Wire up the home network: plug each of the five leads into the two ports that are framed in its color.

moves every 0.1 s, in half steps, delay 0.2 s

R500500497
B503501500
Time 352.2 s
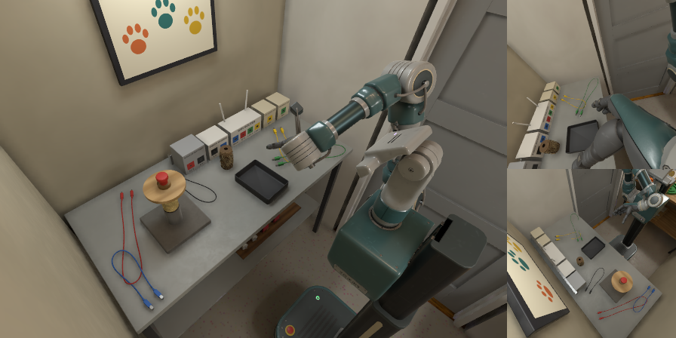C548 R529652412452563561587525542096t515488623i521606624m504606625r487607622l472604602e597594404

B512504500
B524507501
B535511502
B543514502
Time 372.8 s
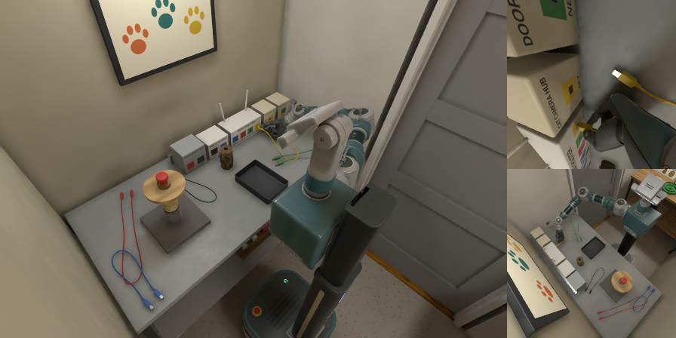C548 R521737537400506494505599512000t516537624i516558625m506545562r490543556l478542551e615678474

R500498497504536504500
R501498499503532503500t505539478i508462477
R503500500503528503500
R503498500504526501500
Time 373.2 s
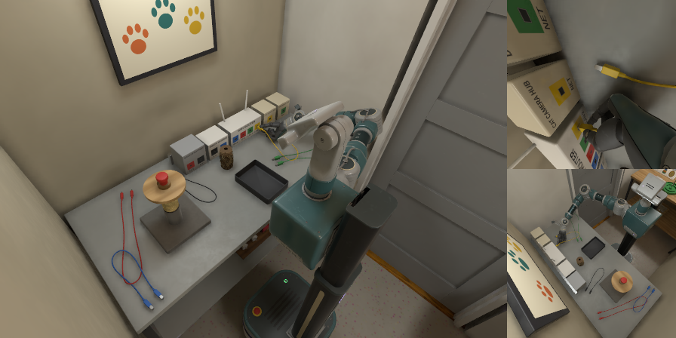C548 R521737537403504522507599513000t516537624i516558625m506545562r490543556l478542551e620676471

R500496497501516501500
R500496497501508501500
hold
hold
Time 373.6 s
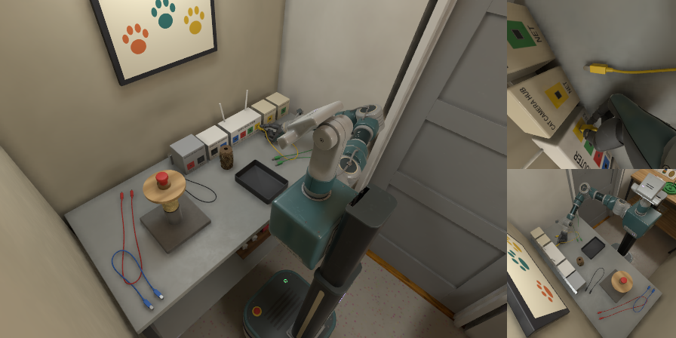C548 R520737537407502537507599513000t516538624i516558625m506545562r490543556l478542551e619672471

hold
hold
hold
hold
hold
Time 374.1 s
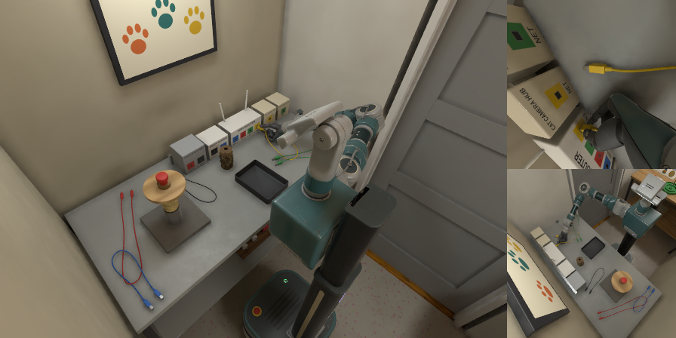C548 R520737537408501538507599514000t516538624i516558625m506545562r490543556l478542551e619671472

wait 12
R503498497t505540476i509459474
R501496496497502497500t506542475i510458473
R501494496496502496500t506542474i510457472
R499496499e501506501
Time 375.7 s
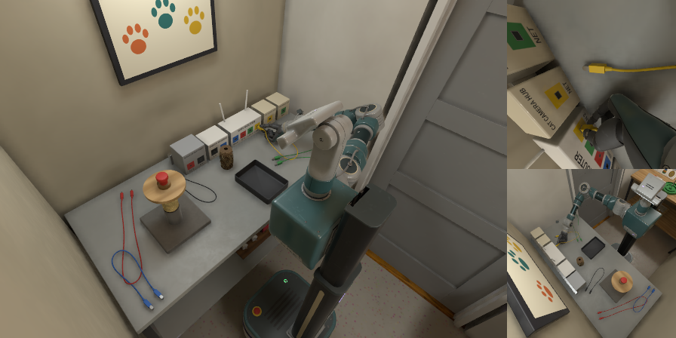C548 R520737537408502538507599514000t516538624i516558625m506545562r490543556l478542551e619671472

R496498502e499508501
R494496503e493506505
R492496506e495506506
R490496508e493506505
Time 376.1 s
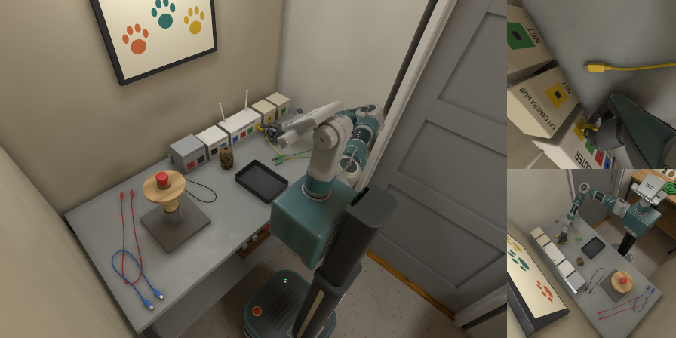C548 R520737537408504539509599511000t516539623i516559626m506545563r490543556l478542551e619672472

R489496509e492504506
R488496510e490504508
R485496513e490504508
R484496515e489504509
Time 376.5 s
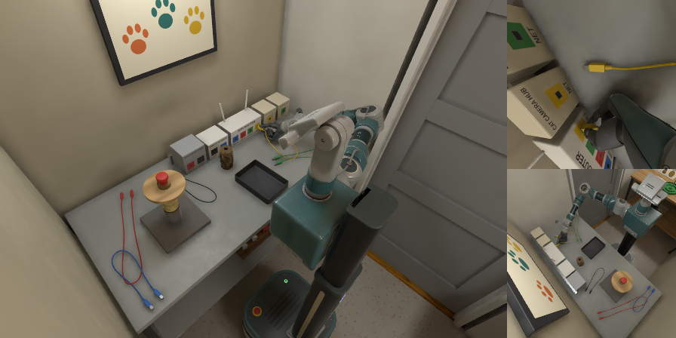C548 R520737538408504539509599511000t515540623i515560626m506545563r490543556l478542551e619673472

R481496515e486504509
R478496518e486502509
R477496519e482502511
R476496521e481500512
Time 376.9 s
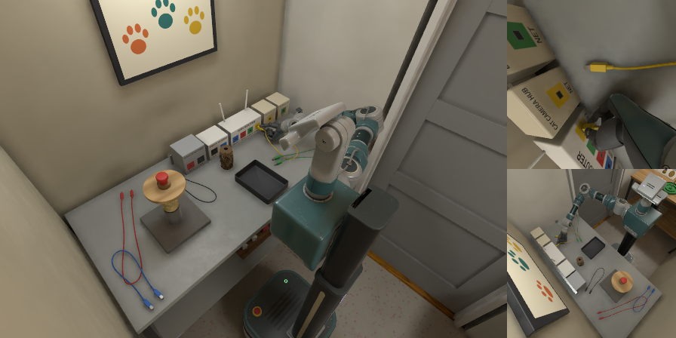C548 R520736538408505539509599511000t514541623i515561626m506545563r490543556l478542551e618674472

R494502500500500500500 B500500500
hold
hold
hold
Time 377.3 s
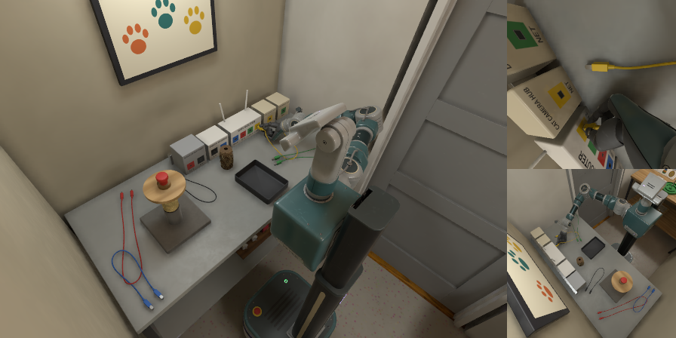C548 R520736538408505539509599510000t514542622i515562626m506545563r490543556l478542551e618674472

hold
hold
R491502498504502498500t507538476
R490504496t505529484i508462479m500500502r500499501l500499501
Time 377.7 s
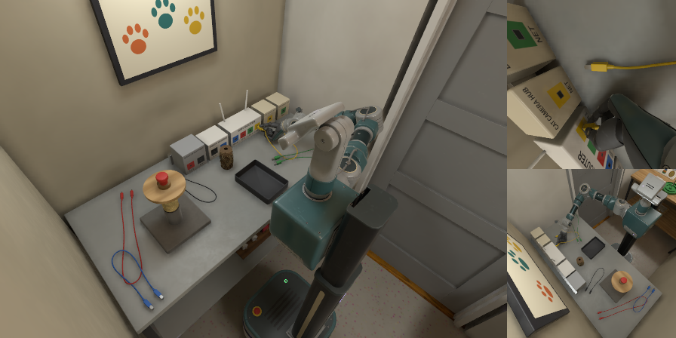C548 R520736538408505539509599510000t514541622i515562626m506545563r490543556l478542551e619674472

R490506496504500498500t502509496i503482493m500500504r500497504l501499504
R491506495t501492501i500499499m500497508r500498508l501498507e497508503
Rt501490502i500503500m500499506r500499505l500499504e499508501
Rt500490501i499505500r500500504
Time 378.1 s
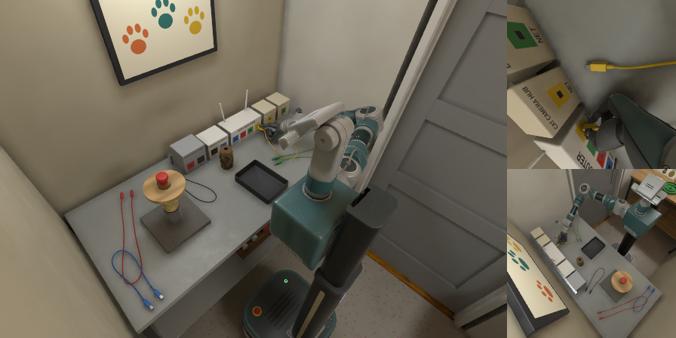C548 R520737538408504539510599513000t515538623i516560625m506545565r490541559l479541553e619674472

R501498490t500493501m500500502r500500504l500500502
R509498484t500498500i500501500m500499504r500500505l500500502
R512500481t500501500m500500504r500500505
R512500481r500500504l500500501
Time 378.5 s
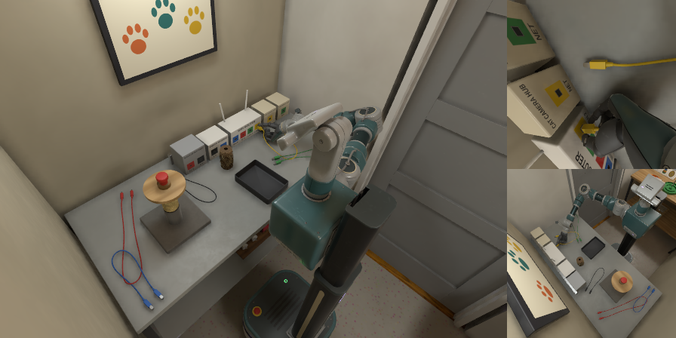C548 R519737537408504539510599513011t515528624i515564625m506543571r490540565l478540558e619675472

R512500481
R513498482r500500499l501499501
Rr500500497
Rr500500498
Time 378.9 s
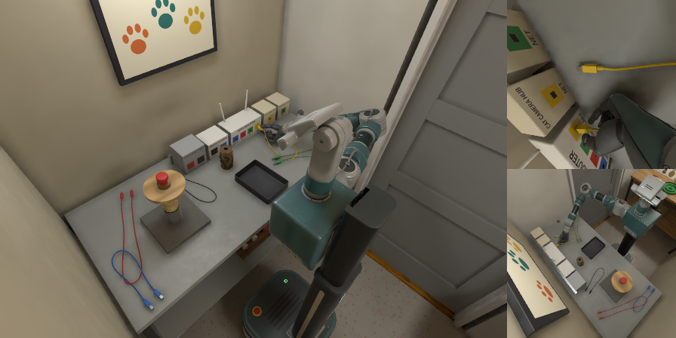C548 R522737534408504539510599513009t515529624i515564625m506543574r490540569l478540559e623675469

R498500496r500500499
Rr500500499
hold
hold
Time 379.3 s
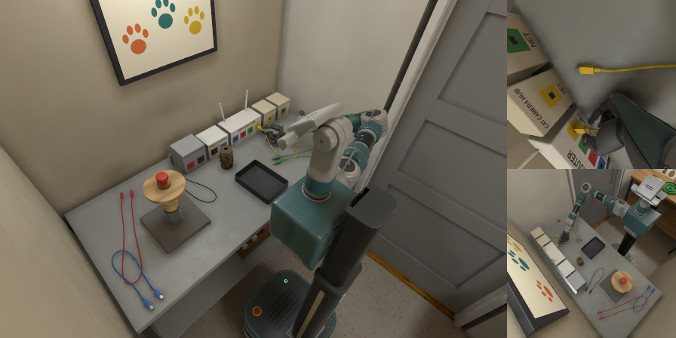C548 R523737534408504539510599513009t515529624i515564625m506543574r490540567l479539560e624675468

hold
R500498494
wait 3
R496498496
Rt500502500i500498500
Rt500504500i500496500
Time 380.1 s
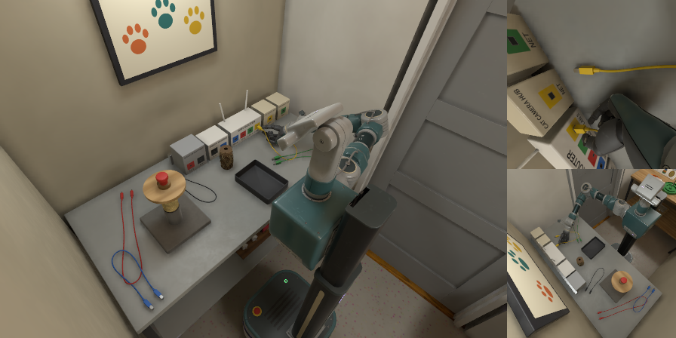C548 R523737533408504539510599513009t515529624i515564625m506543574r490540566l479539560e624675468

Rt500504500i500495500
Rt500504500i500495500
Rt500504500i501495500
Ri501495500
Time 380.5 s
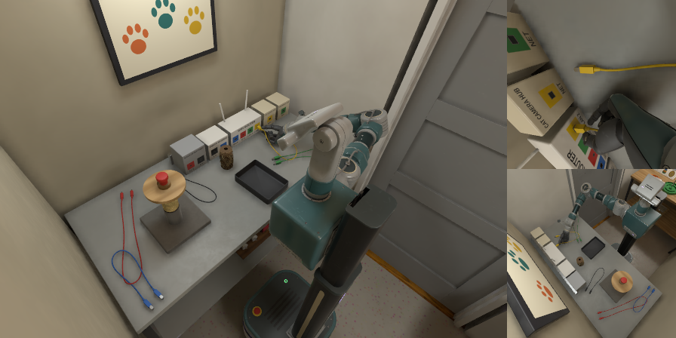C548 R523737533408504539510599513005t515532624i516561625m506543574r490540566l479539560e624675468

Rt500504500i501495500
Rt500504500i499500500
Rt500504500
Rt500503499i501494498
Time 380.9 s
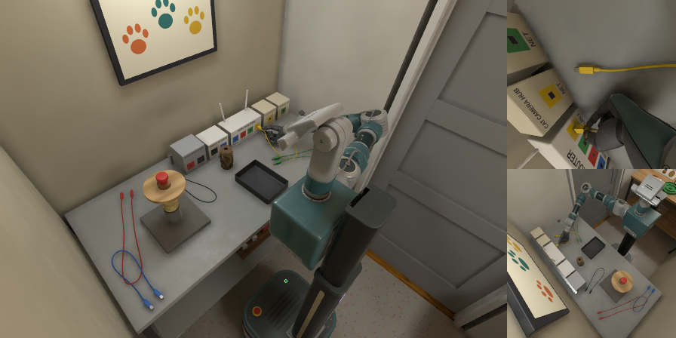C548 R523737533408505539510599513000t515536624i516556626m506543574r490540566l479539560e624675468

Rt501508497i502488496m500500498r500500498l500501498
Rt501508497i502487496m500500497r500500497l501500497
Rt501509497m500500497
Rm500500497r500500497l501500497
Rt501510497i502488496m500500497r500500497
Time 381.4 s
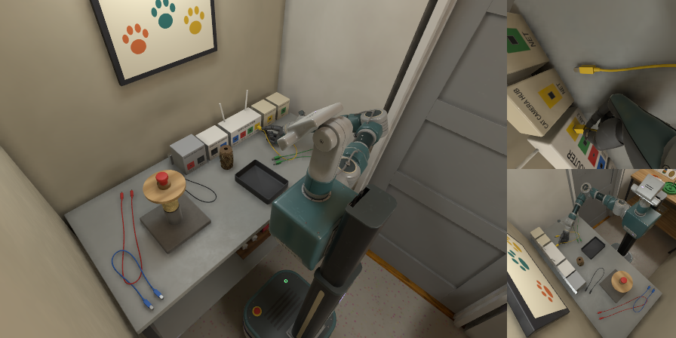C548 R523737533408505539510599513000t515538624i516554625m506543572r490540564l479539557e624675468

Rt501511496m500500497l500500498
Ri502487495m500500497r500500497l500500498
Rt501512496i502487495m500500497l500500498
Rm500500497r500500497l500501498
R497496497t501513496i503486495m500500497l500501498
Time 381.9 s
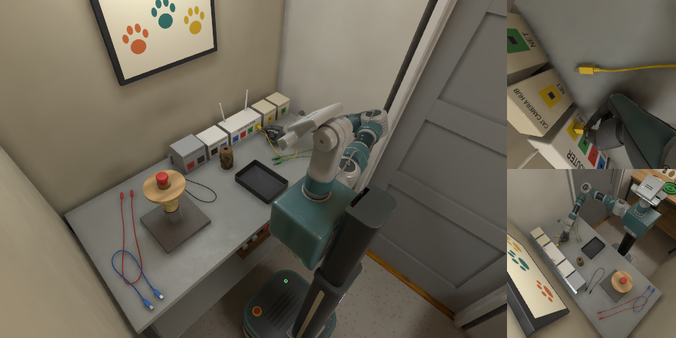C548 R523737533408505539510599513000t515538624i516554626m507543568r491540561l479539554e624675468

Rt501513495r499501498
Rt501514495i502485494m500501498l500501499
Rt501516494i501483493
R496498496t502514495i502485494m500501499r500501499l500501499
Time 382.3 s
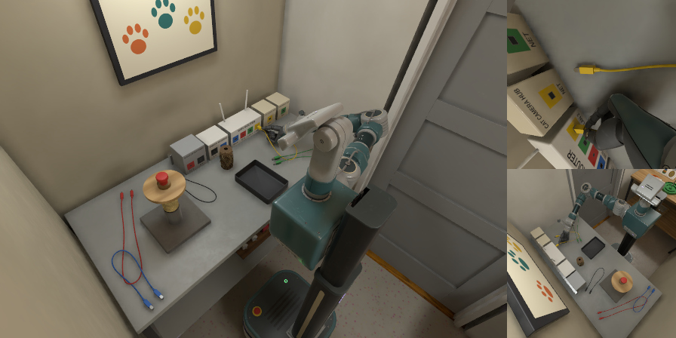C548 R523737533408505539510599513000t515538624i518553626m507543564r490540557l479540552e624675468

Rt502512496i502488495m500501499
Rt502516494i503484493r500502499
R494498497t502518493i503481492
R493498499t503520492i504479491
R493498502t503522491i504477489
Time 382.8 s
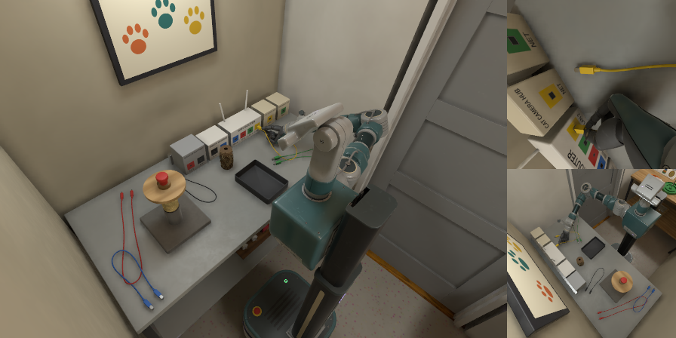C548 R523737534408505539510599513000t515538624i517553626m507545563r490541556l478542551e624675468

R490498505
R489496506
R489494509
R488494511
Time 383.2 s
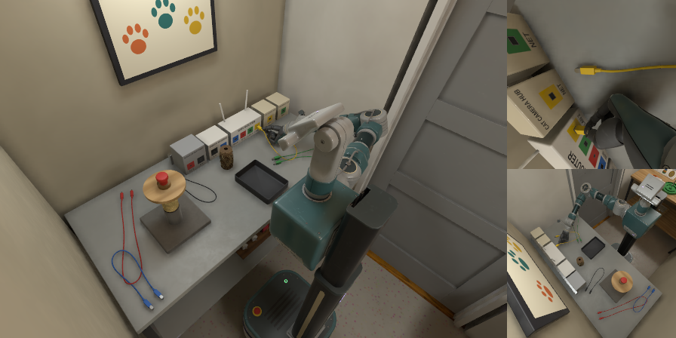C548 R523737534408505539511599512000t516542623i517551625m507545562r490543556l478542551e623675469

R485494511
R484494512
hold
R485494508
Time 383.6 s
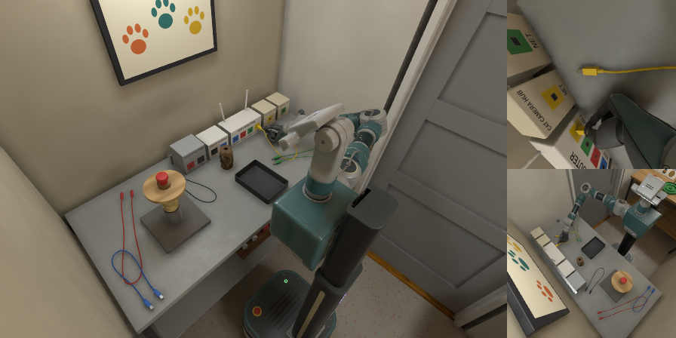C548 R523737535408505539511599512000t516542623i517551625m507545562r490543556l478542551e622675469

hold
hold
R487496505
R490498502t500511496i502487494m500499503r500499502l500499501
R490498499t499496500i499503499m500498507r500499504l501498505
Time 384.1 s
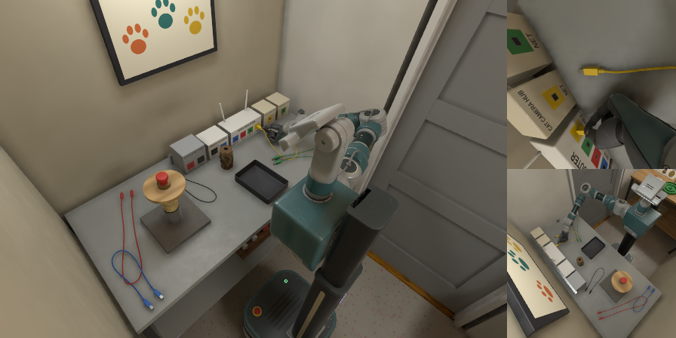C548 R523737536408505539511599512000t516542623i517551625m507545562r490543556l478542551e622675470

R491500498t499486501i498514500m500499507r500499506l501497506
Rt499484501i498516500m500499508r500499505l500499507
R494498497t499483502i498518501r500500502l500500504
R501498499500492500500t499493501i498515501r500500502l500500503
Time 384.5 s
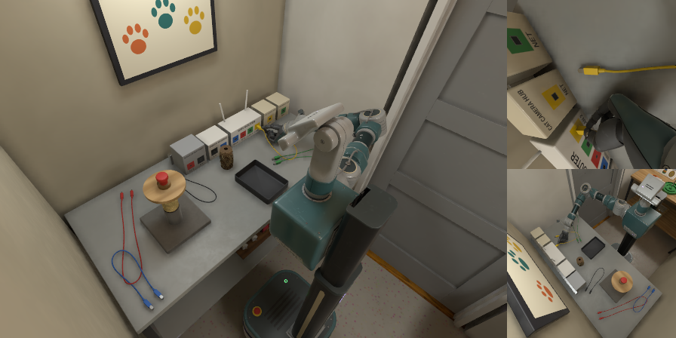C548 R522737536408504539510599513000t516536623i517554623m507544569r490541561l479539556e622675470

R511494497499484499500t500499500i500503500m500500502r500500502
R515488495499480499500t500502500i500498501
R518482492500476500500i500496501r500500502
R526476489500468500500i500497500
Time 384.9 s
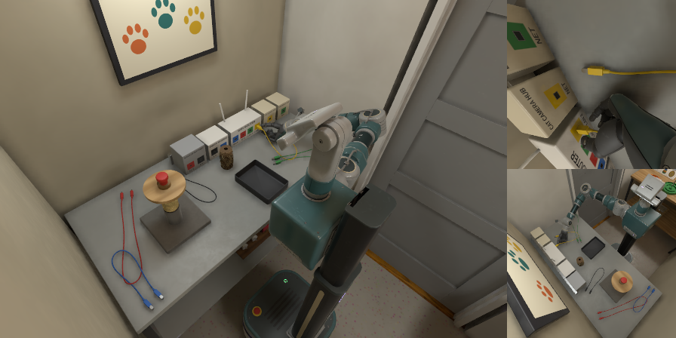C548 R523737536406505532510599513016t515526624i515571625m507543574r490541564l478539560e623675469

R532460486500462500500r500499501
R533440484500462500500r500499501
R532426486501464496500
R536426490508474483500
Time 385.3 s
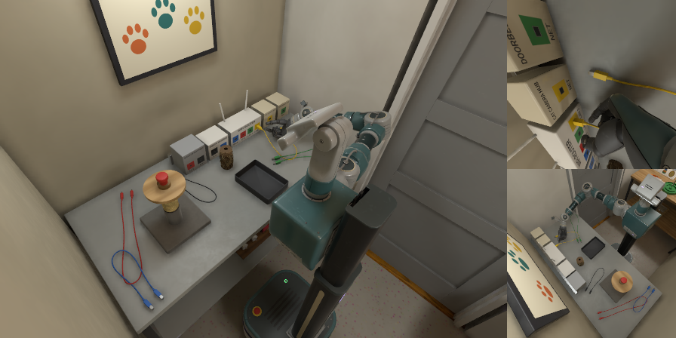C548 R529730533401506510507599514013t515527624i515567625m507543574r490541566l479539560e626676466

R537438495513486471500
R533458500517498467500
R526474504517506467500
R523484507517510467500
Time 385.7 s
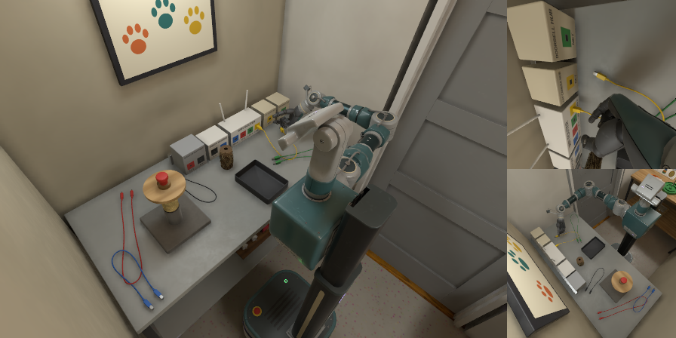C548 R537717532402520495519596521013t515527625i515567625m507543574r490540566l479539560e630675464

R522488506517512467500
R519490503517512467500
R514492502517512467500
R508492500515512468500
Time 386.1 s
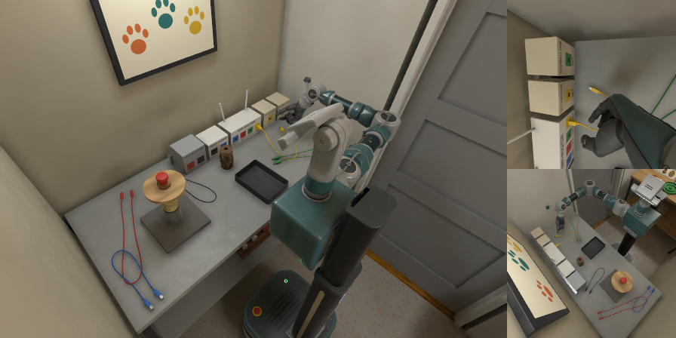C548 R541715534409541504540587529013t515527625i515567625m507543574r490540566l479539560e631674463

R501494493517514469500
R492500482521514471500
R486504479523514472500
R489510485521514471500
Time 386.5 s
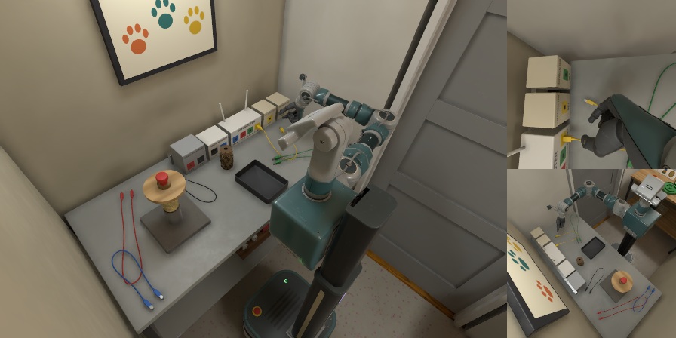C548 R544715534424561520564569534013t515527625i515567625m507543574r490540566l479539560e629673465

R495514493520514469500
R501518496517512469500e467488521
R504518498515514468500
R506518500514514467500
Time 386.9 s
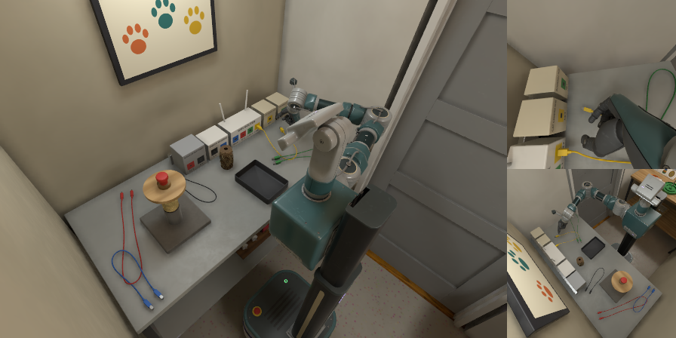C548 R543718533441572537580547536013t515527625i515567625m507543574r490540566l479539560e624673468

R506522503513514465500
R507526504511514467500
R506536503511514467500
R506552503510512468500
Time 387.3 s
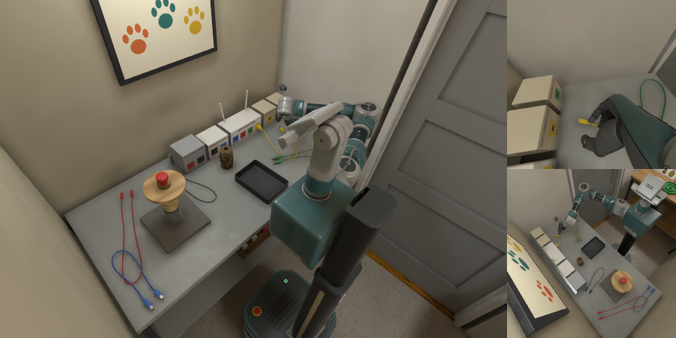C548 R545722534464580549592523531013t515527625i515567625m507543574r490540566l479539560e615671474

R504560501507510474500
R503560500504506484500
R501546499501504493500
R500524497
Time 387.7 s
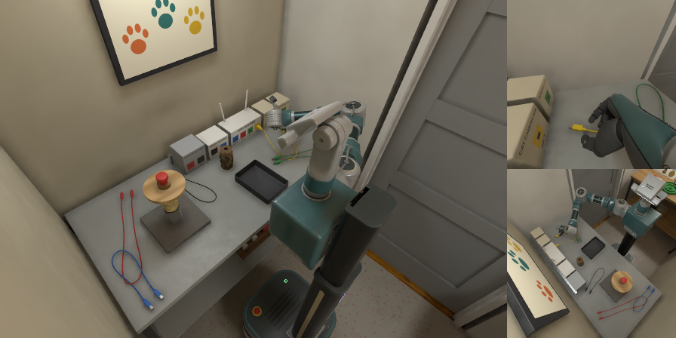C548 R547732535484582555597503525013t515527625i515567625m507543574r490540566l479539560e605673479

R500504497
hold
hold
R500498497
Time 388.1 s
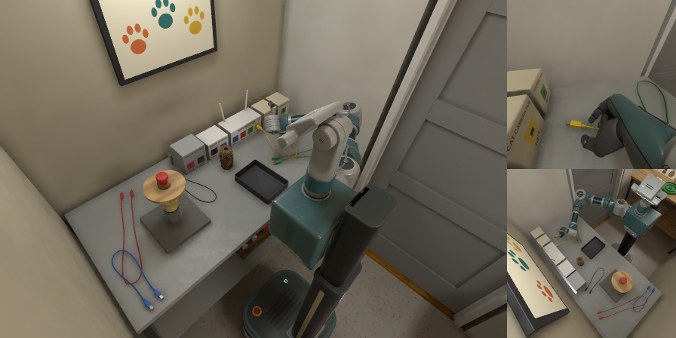C548 R547738535487582556597499523013t515527625i515567625m507543574r490540566l479539560e602675480

hold
R501498499
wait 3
R500500500
R502500504501496501500
R502502507500494500500
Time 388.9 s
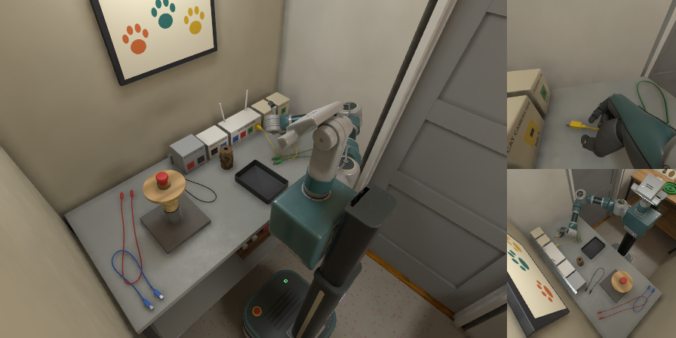C548 R548738535487582556597499523013t515527625i515567625m507543574r490540566l479539560e602675480

R505502507501494499500
R502502507501494499500
R502502507500492500500
R503502508500492500500
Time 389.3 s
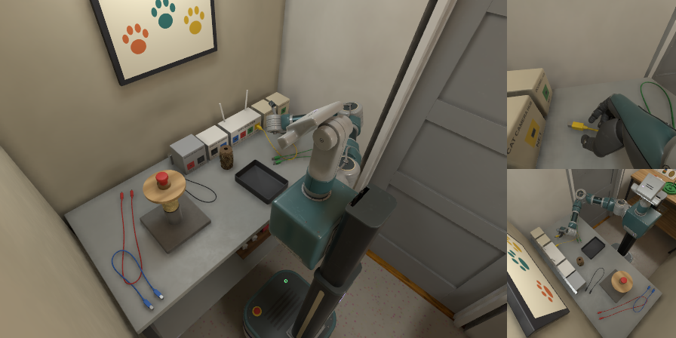C548 R548739537486582555597500526013t515527625i515567625m507543574r490540566l479539560e603675479

R503502508501494501500
R503502508501494501500
R503502508500494500500
R503502508500494500500
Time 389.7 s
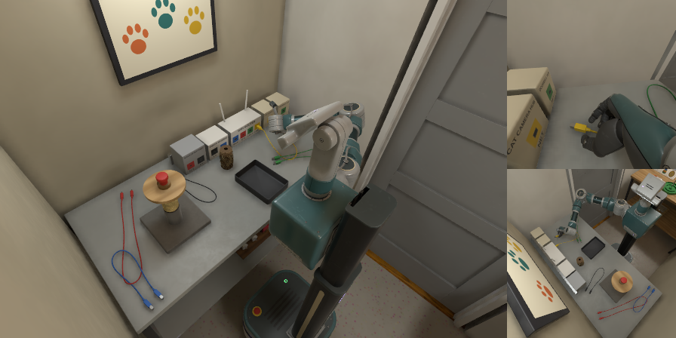C548 R548740539483582555595499531013t515527625i515567625m507543574r490540566l479539560e604675479

R503502508500494500500
R503502508500494500500
R502504507500494500500
R500506506
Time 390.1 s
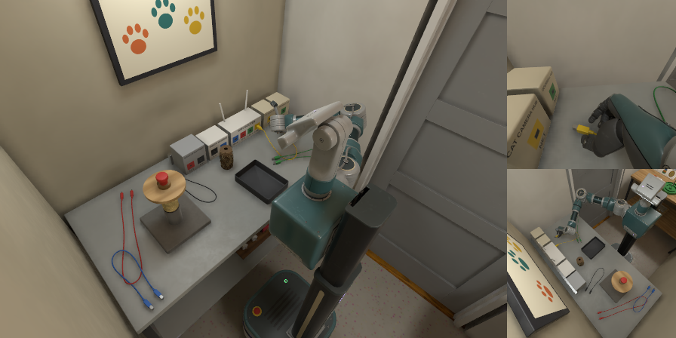C548 R549741542480582554594499535013t515527625i515567625m507543574r490540566l479539560e606675478

R500508503
R497510500
R497510500
R499508501
